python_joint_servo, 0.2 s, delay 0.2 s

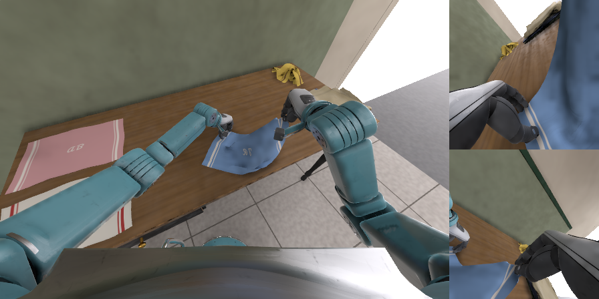R joints 31 24 -25 140 -1 -99 36, 485 -189 1051, 42 -3 -91, 91 -6 42, 0, tips 15 38 124, 22 49 125, 4 46 124. L joints 55 -2 -45 50 30 -51 1, 621 -5 816, 2 -1 -100, -84 55 -3, 42, tips 15 -18 124, 21 -75 125, 4 -76 125. Torso joints 323. Base. Head 0 55. Camera 134 0 1368, 57 0 -82, 0 -100 0
right.servo_j([0.547, 0.411, -0.444, 2.438, -0.018, -1.720, 0.622])
right.gripper.move(0.000)
right.move_thumb(0.015, 0.038, 0.124)
right.move_index(0.022, 0.049, 0.125)
right.move_middle(0.004, 0.046, 0.124)
left.servo_j([0.955, -0.034, -0.783, 0.866, 0.518, -0.883, 0.021])
left.gripper.move(0.042)
left.move_thumb(0.015, -0.018, 0.124)
left.move_index(0.021, -0.075, 0.125)
left.move_middle(0.004, -0.076, 0.125)
torso.move(0.323)
base.move(0.000, 0.000, 0.000)
head.move(-0.001, 0.960)

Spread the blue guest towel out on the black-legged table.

right.servo_j([0.549, 0.410, -0.444, 2.434, -0.016, -1.720, 0.622])
right.move_thumb(0.020, 0.077, 0.104)
right.move_index(0.018, 0.023, 0.111)
right.move_middle(0.005, 0.036, 0.117)
left.servo_j([0.955, -0.039, -0.783, 0.849, 0.519, -0.870, 0.016])
left.gripper.move(0.038)
left.move_thumb(0.015, -0.021, 0.124)
left.move_index(0.021, -0.072, 0.125)
left.move_middle(0.004, -0.073, 0.125)
